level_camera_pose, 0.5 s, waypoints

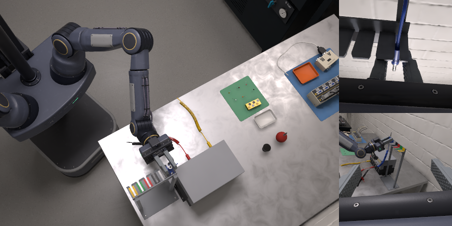R -542 956 211, 100 7 -3, -1 -30 -95, 110. L 47 1090 210, 46 -44 -77, 86 0 51, 22. Base. Camera 1444, 4 94 35, 100 -4 0
R365739303600507497499470405110 L512773302546456423586500551022 B500500500

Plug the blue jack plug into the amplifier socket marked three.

L512772303546456423586500551000
